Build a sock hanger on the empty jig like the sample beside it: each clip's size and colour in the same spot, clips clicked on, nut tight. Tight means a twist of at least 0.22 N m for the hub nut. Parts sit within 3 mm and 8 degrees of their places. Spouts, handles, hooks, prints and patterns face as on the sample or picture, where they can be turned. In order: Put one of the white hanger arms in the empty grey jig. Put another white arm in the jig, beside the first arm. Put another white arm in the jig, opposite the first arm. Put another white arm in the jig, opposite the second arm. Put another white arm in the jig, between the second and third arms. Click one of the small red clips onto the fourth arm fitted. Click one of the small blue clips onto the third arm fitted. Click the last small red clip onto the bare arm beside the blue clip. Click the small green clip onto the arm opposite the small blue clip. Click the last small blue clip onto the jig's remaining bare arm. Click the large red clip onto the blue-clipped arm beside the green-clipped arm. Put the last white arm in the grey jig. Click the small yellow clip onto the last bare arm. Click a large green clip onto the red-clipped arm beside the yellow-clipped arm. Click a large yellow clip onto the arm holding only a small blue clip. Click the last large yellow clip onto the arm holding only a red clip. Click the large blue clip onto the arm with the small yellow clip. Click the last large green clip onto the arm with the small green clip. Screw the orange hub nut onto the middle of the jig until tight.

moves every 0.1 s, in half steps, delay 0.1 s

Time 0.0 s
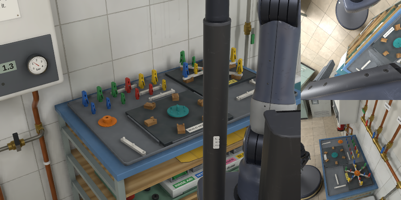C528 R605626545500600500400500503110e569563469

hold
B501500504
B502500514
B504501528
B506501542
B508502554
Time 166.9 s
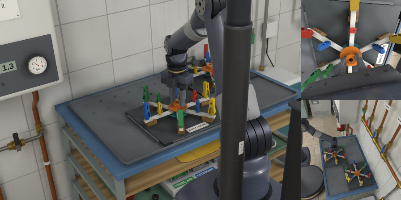C528 R517683577499600499564499423031e541573515

R502500499501604497500
R502500499498604497500
R502500499499604498500
R502500499499606498500
R502500499499606498500
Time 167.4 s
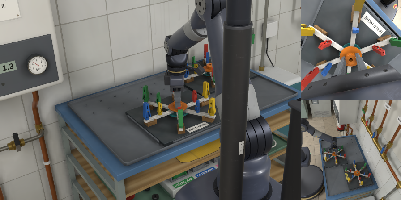C528 R517683577499600499472499404031e541572515

R502500499499608498500
R502500499499606498500
R502500499499606498500
R502500499499604498500
R502500499499606498500
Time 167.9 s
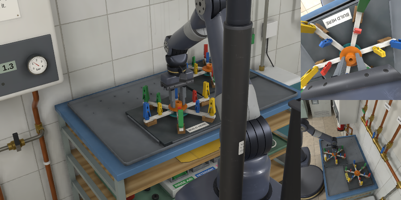C528 R517683577500600499404499472031e541572515

R502500499499606498500
R502500499499604498500
R502500499498604497500
R502500499498606497500
R502500499499604498500
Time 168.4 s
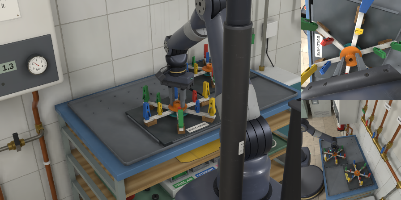C528 R516683577500600499424500565031e541572515

R502500499499606498500
R503500498498606497500
R503500498498604497500
R503500498498606497500
R503500498497606499500
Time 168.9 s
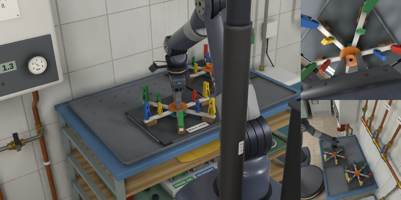C528 R516683577500600500513500599031e541572515

R503500498497606499500
R503500498497606499500
R503500498497598499500
R503500498497560499500
R503498498497522499500
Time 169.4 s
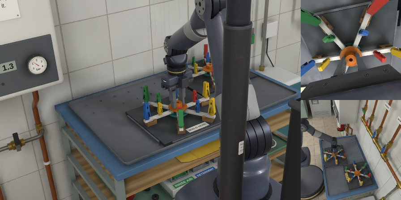C528 R516683577500600500583501556031e541572515

hold
hold
R503498498497496499510
R503498498498486501507
R502498499500450500500
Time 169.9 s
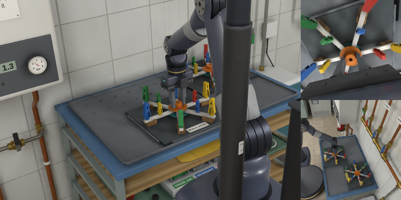C528 R517683577500600499582501558037e541573515

R500500500500412500500
R499500498499394503500
R502500499499392503500
R502498499501390502500
R500498500501390502500
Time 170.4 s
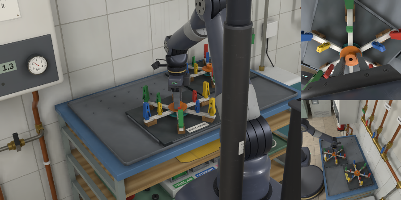C528 R517683577500600499502501600038e541573515

R500500500501392502500
R502500499499390503500
R502498499498388501500
R502498499501392502500
R502500499501390502500
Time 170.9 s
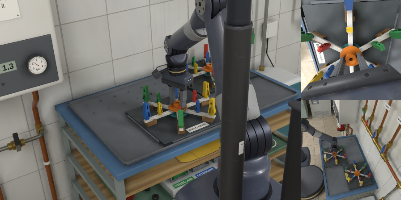C528 R517683577500600499415501553038e541573515

R502500499501390502500
R500500500500390500500
R502498499500392500500
R501498497499392503500
R501498497499390503500
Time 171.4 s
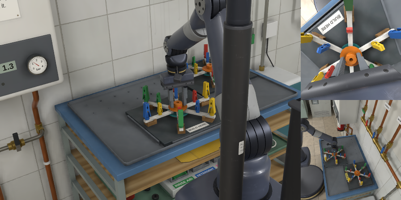C528 R517683577500600499411499454038e541573515

R502500499501390502500
R500500500501392502500
R502498499500392500500
R502498499500392500500
R500500500499392503500
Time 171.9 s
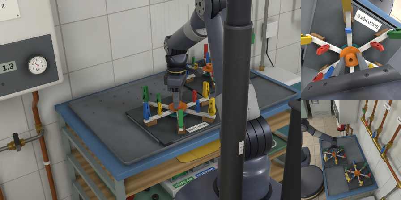C528 R517683577500600499494499400038e541573515

R500500500499392503500
R502500499501390502500
R502498499501396502500
R502498499501418502500
R502498499500444500462
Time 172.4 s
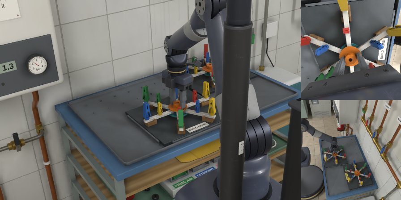C528 R517683577500600499577499436038e541573515

R502500499500470500500
R500500500500486500500
hold
hold
hold
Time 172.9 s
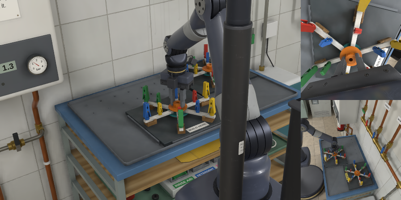C528 R517683577500600499585499448029e541573515

hold
R503500498500544500500
R503500498500588500500
R503500498499604498500
R503500498499606498500
R503500498499608498500
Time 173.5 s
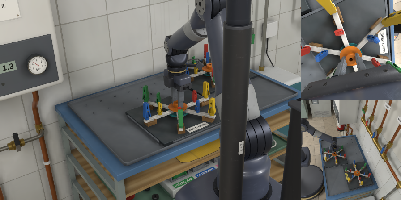C528 R517683577499600499530499405029e541572515

R503500498498606497500
R503500498498606497500
R503500498498604497500
R503500498496604497500
R503500498496604497500
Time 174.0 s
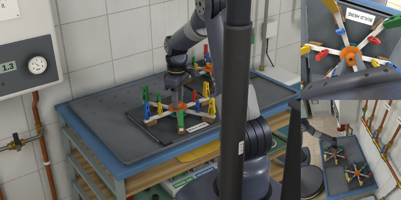C528 R517683577499600500436499423029e541572515

R503500498496606497500
R503500498497606499500
R503500498497604499500
R503500498497604499500
R503500498497604499500
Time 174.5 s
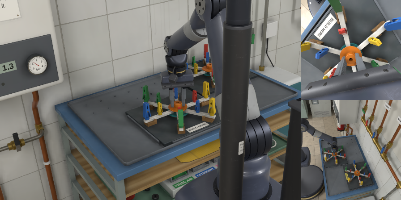C528 R517683577500600499401500511029e541572515

R503500498499606498500
R503500498499608498500
R503500498499606498500
R503500498498606497500
R503500498496606497500
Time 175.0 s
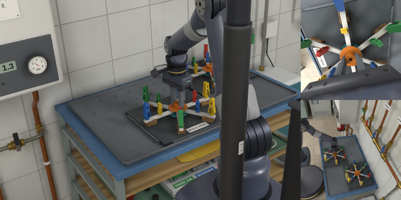C528 R517683577499600500455500590029e541572515

R503500498496604497500
R503500498498606497500
R503500498498604497500
R503500498496606497500
R503500498496604497500
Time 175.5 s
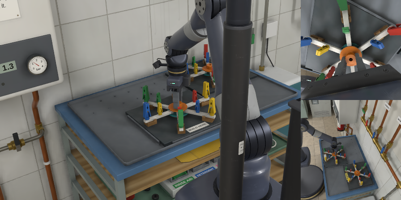C528 R517683577499600500550500586029e541572515

R503500498496598497500
R503500498497560499500
R503500498497522499500
hold
hold
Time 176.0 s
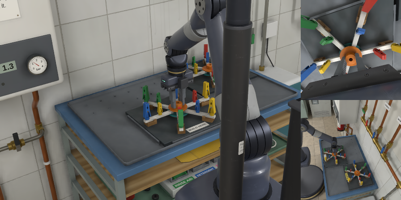C528 R517683577500600500584500554029e541572515

R502498499500500500500
hold
hold
hold
R502498499500500500500
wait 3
R502498499500500500510
R502500499498496501509
R503500498497486499500
R502500499499450498500
R502498499500412500500
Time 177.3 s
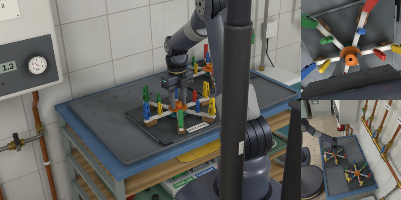C528 R517683577500600499579501561038e541573515

R500498500499392503500
R500500500499390503500
R502500499501390502500
R502498499501392502500
R502498499499392503500
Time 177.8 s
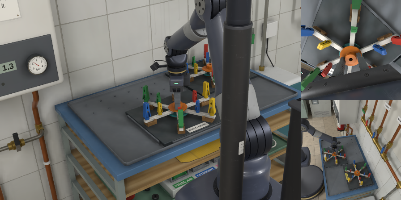C528 R517683577500600499491501600038e541573515

R502500499499392503500
R502500499501390502500
R500498500501390502500
R499498498500392500500
R502500499500390500500
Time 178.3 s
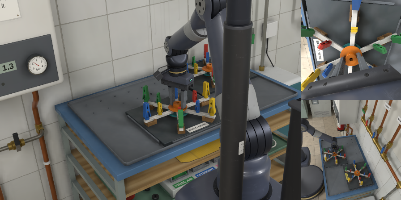C528 R517683577500600499410500544038e541573515

R502500499499390503500
R502500499499390503500
R502498499501392502500
R500498500501390502500
R500500500501392502500
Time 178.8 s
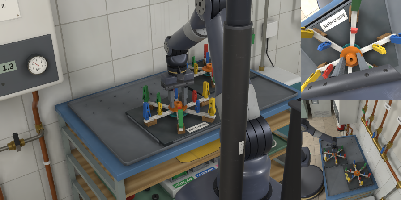C528 R517683577500600499416499446038e541573515

R502500499500390500500
R502500499500390500500
R502498499499392503500
R502498499499390503500
R502498499501392502500
